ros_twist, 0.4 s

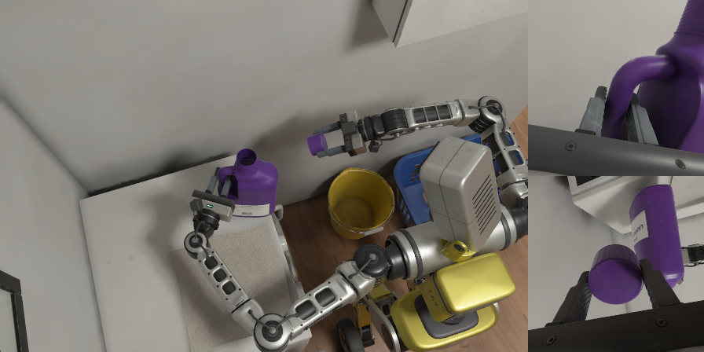R 415 225 191, 18 90 -41, -98 20 -1, 56. L 405 504 199, 82 -57 -2, -57 -82 1, 24. Camera -172 550 1475, 39 -11 -92, -30 -95 -2

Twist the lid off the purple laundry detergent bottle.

right_twist: {linear: {x: 0.034, y: 0.031, z: -0.070}, angular: {x: 0.65, y: -0.14, z: 0.14}}
right_gripper: {position: 0.047}
left_twist: {linear: {x: -0.002, y: 0.233, z: 0.001}, angular: {x: 0.02, y: 0.01, z: 0.65}}
left_gripper: {position: 0.000}
